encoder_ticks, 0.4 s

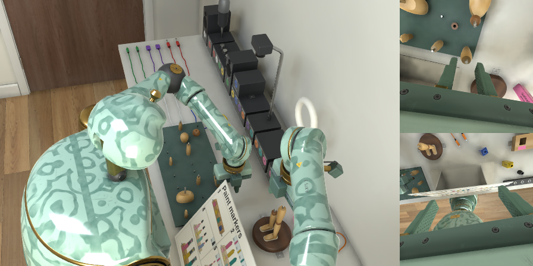R joints 136 33 -101 103 -94 115 -150, 412 -131 455, 0 0 -100, 0 -100 0, 110. L joints 90 41 -107 108 103 -85 0, 435 184 112, 0 0 -100, 100 -7 0, 34. Torso joints 338. Base. Camera 1 -619 1322, 26 64 -72, 94 -33 4
3595,2422,900,3218,978,3359,337,110,3070,2519,834,3275,3216,1079,2043,34,338,0,0,2048

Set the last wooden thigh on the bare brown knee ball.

3595,2422,900,3218,978,3359,337,110,3021,2502,830,3239,3164,1114,2028,34,338,0,0,2048
